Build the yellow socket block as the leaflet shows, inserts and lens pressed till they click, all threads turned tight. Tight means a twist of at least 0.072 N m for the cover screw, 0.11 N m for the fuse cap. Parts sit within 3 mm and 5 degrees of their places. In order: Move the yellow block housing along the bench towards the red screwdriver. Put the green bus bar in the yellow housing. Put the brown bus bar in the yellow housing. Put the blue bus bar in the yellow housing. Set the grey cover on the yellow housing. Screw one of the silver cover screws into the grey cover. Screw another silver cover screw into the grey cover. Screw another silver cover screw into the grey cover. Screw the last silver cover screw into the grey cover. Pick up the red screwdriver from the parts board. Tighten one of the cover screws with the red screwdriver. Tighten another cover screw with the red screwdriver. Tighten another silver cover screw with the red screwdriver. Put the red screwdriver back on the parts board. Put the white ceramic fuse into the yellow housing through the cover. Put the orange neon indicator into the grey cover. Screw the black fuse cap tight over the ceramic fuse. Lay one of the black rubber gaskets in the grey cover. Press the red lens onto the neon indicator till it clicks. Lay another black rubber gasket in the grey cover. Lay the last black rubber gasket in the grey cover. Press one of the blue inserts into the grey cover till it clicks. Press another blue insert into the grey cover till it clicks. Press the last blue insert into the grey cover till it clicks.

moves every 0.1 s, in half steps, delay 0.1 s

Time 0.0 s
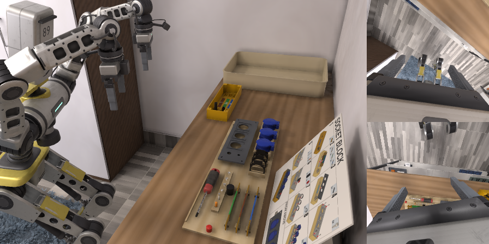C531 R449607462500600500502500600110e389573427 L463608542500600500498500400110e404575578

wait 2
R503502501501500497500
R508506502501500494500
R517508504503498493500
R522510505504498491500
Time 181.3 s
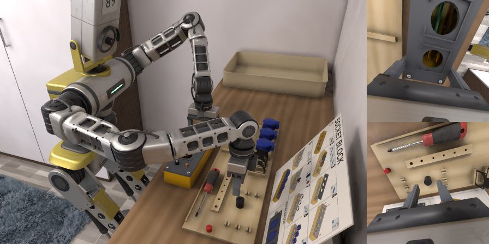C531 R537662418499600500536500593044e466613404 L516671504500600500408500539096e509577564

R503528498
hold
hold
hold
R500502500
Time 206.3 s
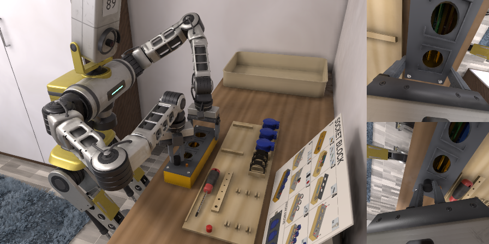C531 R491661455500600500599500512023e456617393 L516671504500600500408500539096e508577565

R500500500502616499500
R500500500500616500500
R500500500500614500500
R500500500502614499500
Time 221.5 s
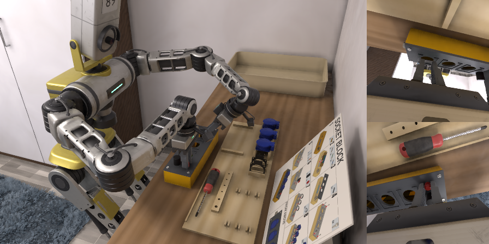C531 R499664452500600500460500408016e457619394 L520659496441577525461500408018e518605545

hold
R500498500
R500502500501500502510
R500502500501500502508
hold
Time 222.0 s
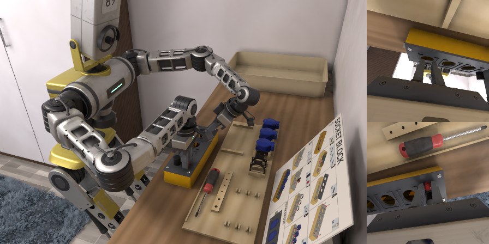C531 R499664452500600500460500408026e457619394 L520659496441577525461500408018e518605545

hold
R500496500 L500502500
R500474500 L499510503
R497452495 L499516503
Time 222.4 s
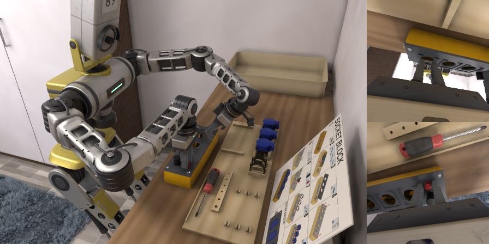C531 R499663452500600500460500408024e457619394 L520659496441577525461500408018e518605545

R481450469e474462474 L497514502
R463460436e444456450 L494508501501500502500
R450472416e419472442
R446482409
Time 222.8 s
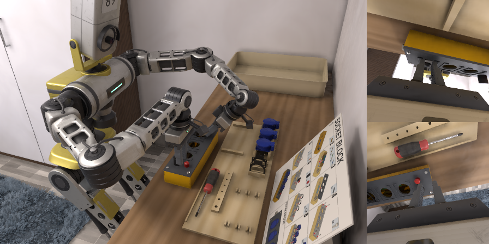C531 R494653442500600500460500408024e451612389 L519662497441576526461500408018e518606545

R444486405
R445488407
R457490426
R470494451
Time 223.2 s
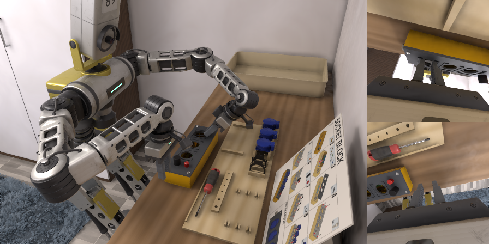C531 R482650422500600500460500408024e430611378 L519662497441576526461500408018e518606545

R484496474
hold
hold
hold
L500500500500500500518
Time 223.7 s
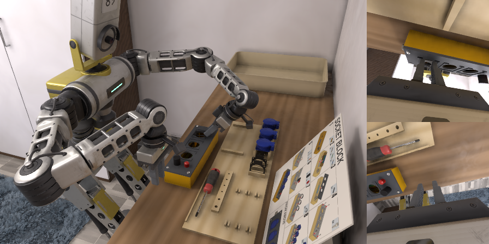C531 R479649417500600500460500408024e422611376 L519662497440576526461500408018e518606545

hold
hold
hold
L500492500
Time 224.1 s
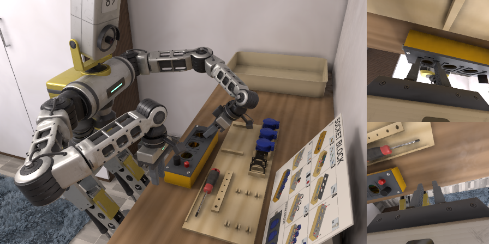C531 R479649417500600500460500408024e423611376 L519662497440576526461500408036e518606545

L500478500
L502462499502496499500
L505450497505486497500
L509452492512474493500
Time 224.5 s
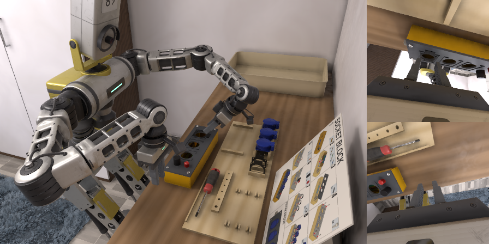C531 R479649417500600500460500408024e423611376 L519656497440576525463502407036e518604545

L513466487517464490500
L519480481524446485500
L526490474535424481500e495478491
L532494471541410479500e494474487
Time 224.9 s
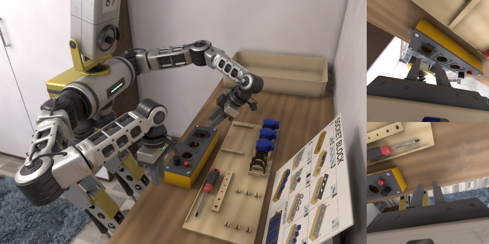C531 R479649417500600500460500408024e423611376 L523649493441579516498519402036e517599545

L534500467543402483500
L535502469544398487500
L535502469541398491500
L534500467540398496500
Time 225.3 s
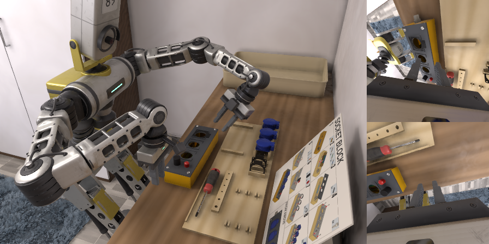C531 R479649417500600500460500408024e423611376 L530649486444583500565543438036e516595543

L534500467538396500500e498490492
L537502468536396506500e495490491
L538500470535396511500
L537500468536396516500
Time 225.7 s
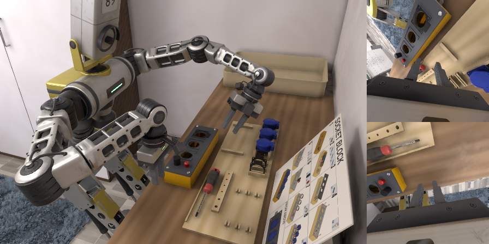C531 R479649417500600500460500408024e423611376 L538649479450585482584553515036e515594541

L535500469533396520500
L535500469529396524500
L535500469527396528500
L535500469527398533500
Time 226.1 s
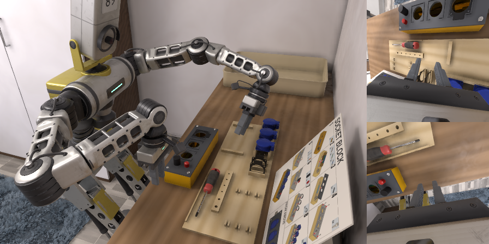C531 R479649417500600500460500408024e423611376 L546649472457583465536551578036e515595538

L537500468524398539500
L537498468522398543500e503520493
L538498470519400547500
L536502471516404549500
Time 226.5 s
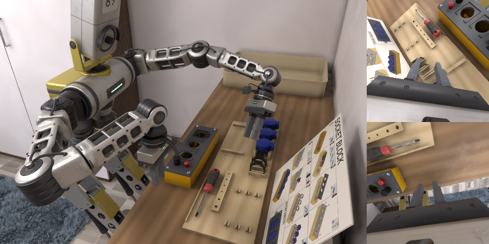C531 R479649417500600500460500408024e423611376 L554649465466579450456534583036e515598536

L533508470513410551500
L528522476508426544500
L519538486506452529500
L510534494502476515500
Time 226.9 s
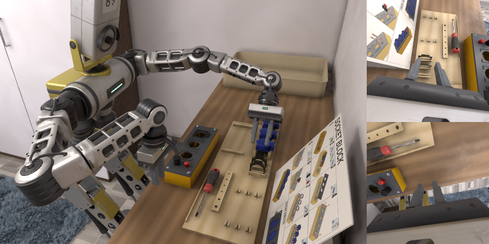C531 R479649417500600500460500408024e423611376 L560652460474574438410504542036e515602535

L503516498500492504500
hold
L500500500
hold
hold
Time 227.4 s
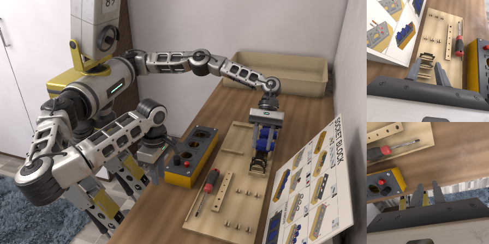C531 R479649417500600500460500408024e423611376 L561655459475573436407500536036e516605534

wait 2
L500518500
L500536500
L500540500
L500530500
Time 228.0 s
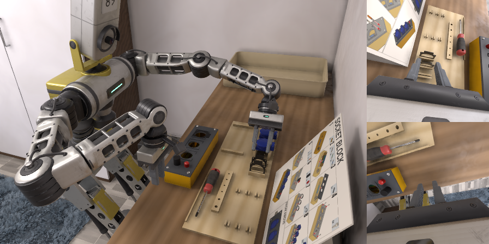C531 R479649417500600500460500408024e423611376 L561659459475573437407500537036e516607534

L500516500
L500506500
hold
L500500500
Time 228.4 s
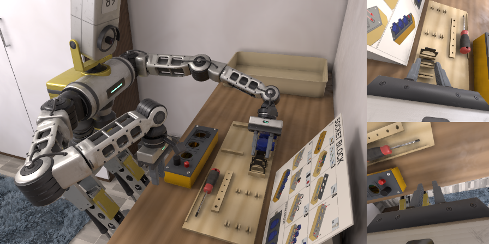C531 R479649417500600500460500408024e423611376 L561664459475573436407500537036e516610533

L500500500500500500497
hold
hold
L500500500500500500497
hold
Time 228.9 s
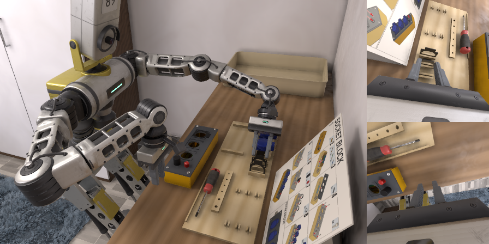C531 R479649417500600500460500408024e423611376 L561664459475573436407500537030e516610533

L500500500500500500497
hold
L500500500500500500497
hold
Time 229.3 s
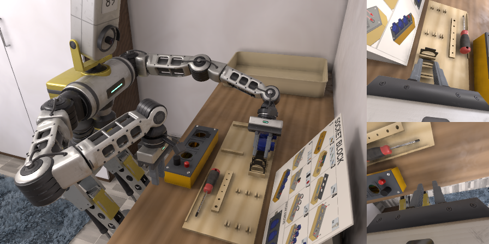C531 R479649417500600500460500408024e423611376 L561664459475573436407500537024e516610533

L500500500500500500497
hold
L500500500500500500497
hold
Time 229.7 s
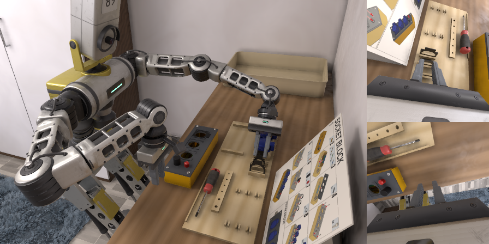C531 R479649417500600500460500408024e423611376 L561664459475573436407500537018e516610533

L500500500500500500497
hold
hold
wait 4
L500478500
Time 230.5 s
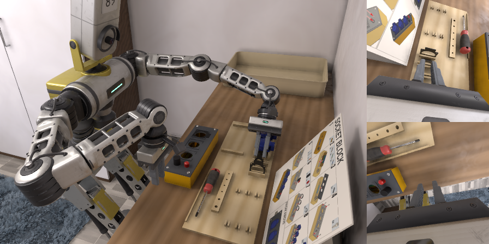C531 R479649417500600500460500408024e423611376 L561664459475573436407500537016e516610533

L500454500
L497446502500508496500
L490452504498520489500
L484466505496532479500
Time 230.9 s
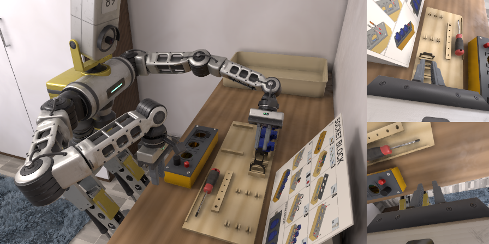C531 R479649417500600500460500408024e423611376 L561655459474574437409502541016e516605534

L478480506494546471500
L472490512491566463500
L464498515489582455500
L460502515485590453500
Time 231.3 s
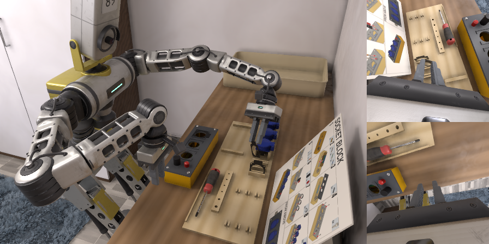C531 R479649417500600500460500408024e423611376 L555651461468577445436525573016e515601535

L461504517482592455500e501486502
L461504517480594460500e498488497
L460504515478596464500
L460504515476598468500
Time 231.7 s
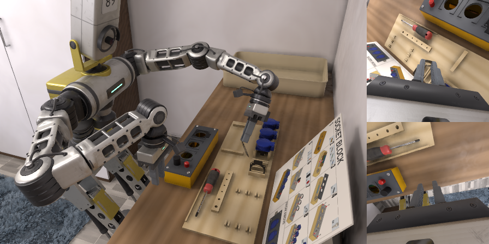C531 R479649417500600500460500408024e423611376 L547651465460582460508547588016e515598535

R500500500 L461504517475598471500
L461502517473600475500
L461502517470600478500
L461502517469600484500
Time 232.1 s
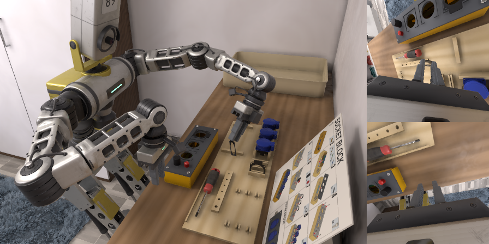C531 R479649417500600500460500408024e423611376 L538652469453585476572552545016e515598535

L461502517468598489500
L461502517465598493500e500500496
L461502517463600497500
L461500517463600501500
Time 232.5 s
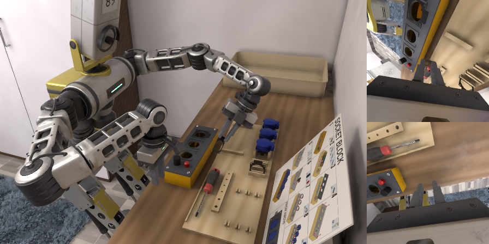C531 R479649417500600500460500408024e423611376 L530652473448585492582548470016e515599535

L461502517464598506500
L464502518461596510500
L464502518459596514500
L463500516459594518500e499512491
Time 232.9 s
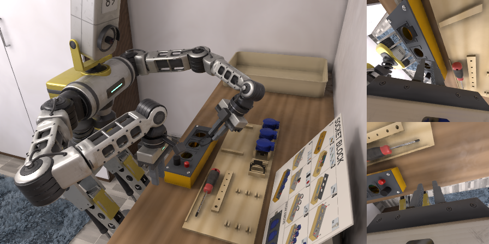C531 R479649417500600500460500408024e423611376 L521653476443582508534533412016e515602534

L463502516461590521500e498510489
L471508513468574520500
L480516510474554516500
L487526506484534512500
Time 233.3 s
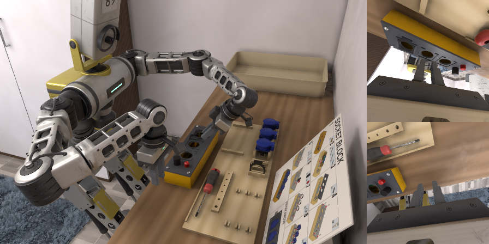C531 R479649417500600500460500408024e423611376 L514654480441578523472507404016e515604532

L492532502493518507500
L497522502497508502500
hold
hold
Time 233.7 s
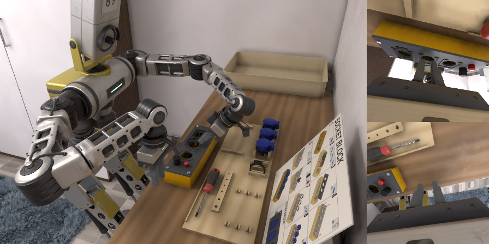C531 R479649417500600500460500408024e423611376 L513659480441576526460500408016e515608531

hold
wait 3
L500512500
L500520500499498503500
L498518501
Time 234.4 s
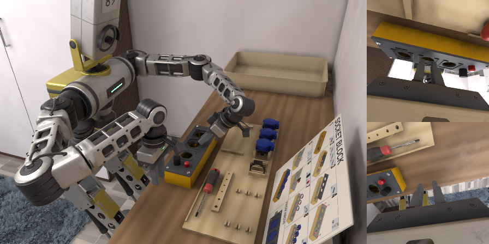C531 R479649417500600500460500408024e423611376 L513661480441576526460500408016e515609531

L495510503501500502500
hold
hold
L500500500
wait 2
L500500500500500500520
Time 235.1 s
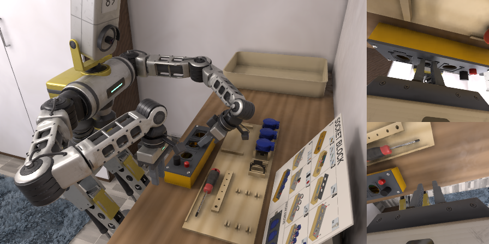C531 R479649417500600500460500408024e423611376 L512662481440576526461500408016e515611532

hold
hold
hold
L500492500
L500478500
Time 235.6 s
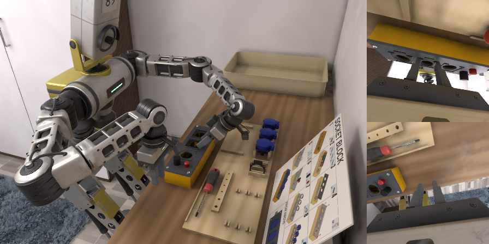C531 R479649417500600500460500408024e423611376 L512662481440576526461500408036e515611532

L502460499502494499500
L504448495507486496500e497458499
L509450492513476494500e494454494
L513464490518464491500e494466499
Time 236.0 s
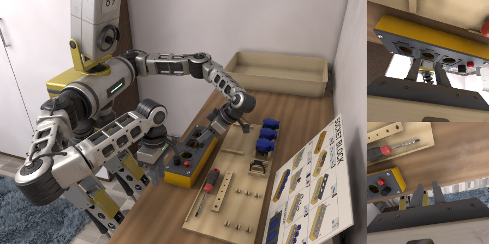C531 R479649417500600500460500408024e423611376 L513655480440576524465503406036e515605532

L520480487524448485500e498480504
L529490482534426479500e498478501
L536494478541412479500
L537498477543404483500
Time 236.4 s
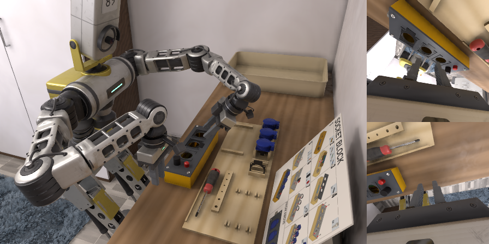C531 R479649417500600500460500408024e423611376 L517649477440579515506523403036e514599532

L538502474544400487500
L539502476543398490500
L538500474542396495500
L539500476540396501500
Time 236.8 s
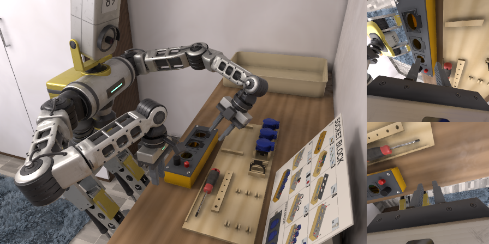C531 R479649417500600500460500408024e423611376 L525649472444583498570546445036e514597531

L539502476538396505500
L536502475536396509500
L537500477534396514500
L539500476531396521500
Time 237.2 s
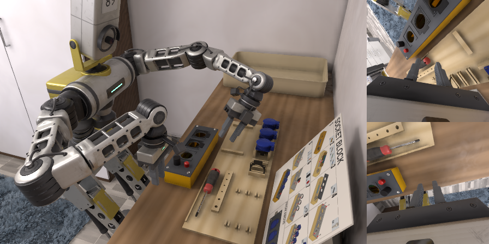C531 R479649417500600500460500408024e423611376 L534649466450585480581553524036e514597532

L541500475530396526500
L539500476529396529500e499498494
L538498474527398533500
L539496476525398536500
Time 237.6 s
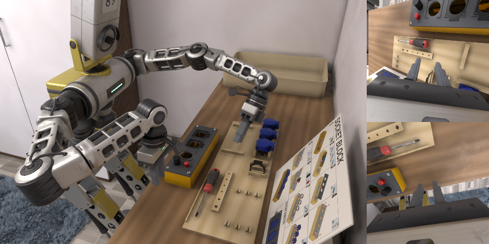C531 R479649417500600500460500408024e423611376 L543649461458583463526550582036e514597531

L540500478522398543500
L542500477519400547500
L539502476516404549500
L537508477513408551500
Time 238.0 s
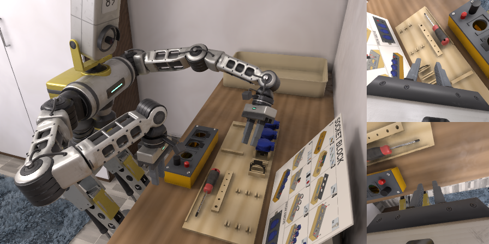C531 R479649417500600500460500408024e423611376 L551649456467578448447530579036e514599530

L532520483508426544500
L520536487506454529500
L510536494504476514500
L503518498
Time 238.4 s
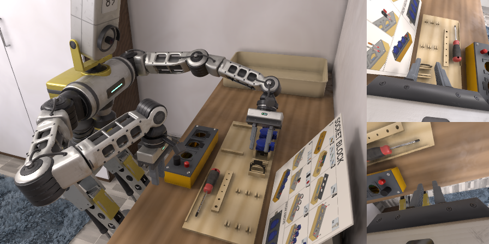C531 R479649417500600500460500408024e423611376 L558653452474573437408502540036e514604528

L501504502500498500500
hold
hold
hold
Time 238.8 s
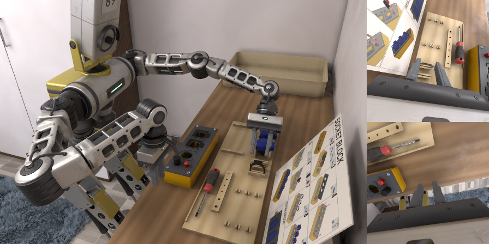C531 R479649417500600500460500408024e423611376 L558656452476573436407500536036e514605529

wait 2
L500516500
L500534500
L500538500
L500532500
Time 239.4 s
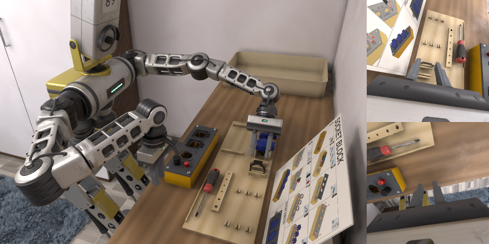C531 R479649417500600500460500408024e423611376 L558659452475573437407500536036e514607528

L500518500
hold
hold
L500500500500500500497
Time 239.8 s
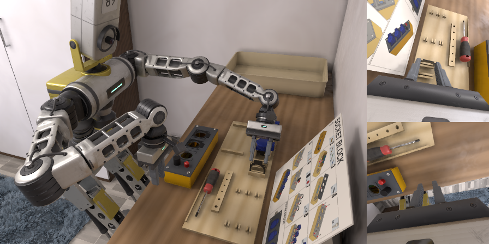C531 R479649417500600500460500408024e423611376 L558663452476573437407500536036e514610528

L500500500500500500496
hold
L500500500500500500497
hold
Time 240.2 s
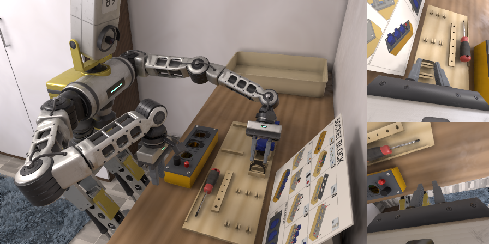C531 R479649417500600500460500408024e423611376 L558663452475573437407500536029e514610528

L500500500500500500497
hold
L500500500500500500497
hold
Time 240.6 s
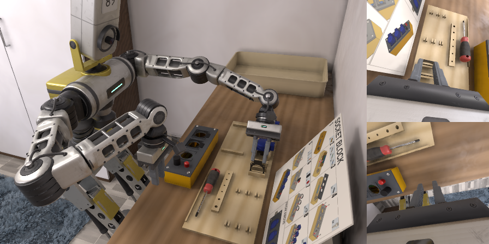C531 R479649417500600500460500408024e423611376 L558663452476573436407500536023e514610528

L500500500500500500497
hold
L500500500500500500497
hold
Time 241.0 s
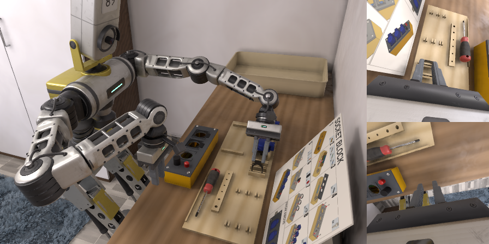C531 R479649417500600500460500408024e423611376 L558663452476573437407500536018e514610528

L500500500500500500497
hold
hold
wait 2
L500476500
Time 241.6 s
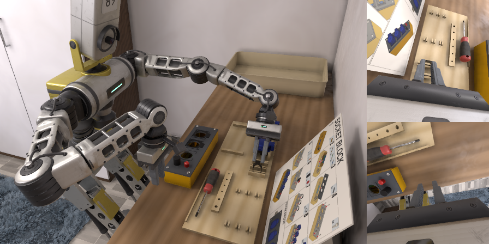C531 R479649417500600500460500408024e423611376 L558663452476573437407500536016e514610528

L500454500500502500500
L497446502500510496500
L491452501498520489500
L485464502495532480500
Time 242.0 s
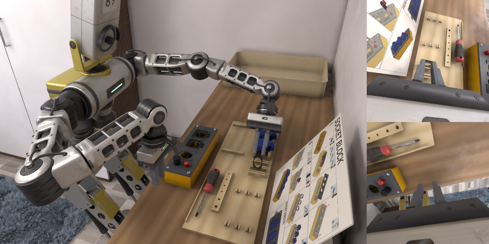C531 R479649417500600500460500408024e423611376 L558654452474574438409503541016e514606528

L477480505494546471500
L468492508491564463500
L460498508489580455500
L458504507485590453500
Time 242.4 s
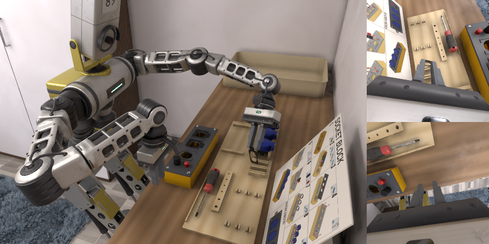C531 R479649417500600500460500408024e423611376 L552650453468577445436525572016e514602529

L459504509483594457500
L457504510480596460500
L457504510478596464500
L459504509476596468500
